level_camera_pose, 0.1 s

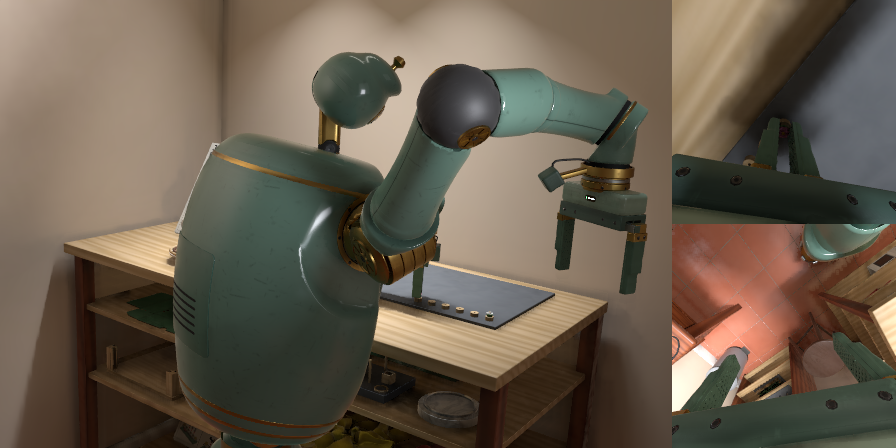R 373 287 1037, 0 100 0, -47 0 88, 110. L 211 532 1697, -1 100 -1, 19 1 98, 13. Base. Camera 565, 1 22 98, 100 -5 0
R593572509500600500453500588110 L553633674499600499519501598013 B500500500

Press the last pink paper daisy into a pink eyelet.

L552625675499600499519501598000
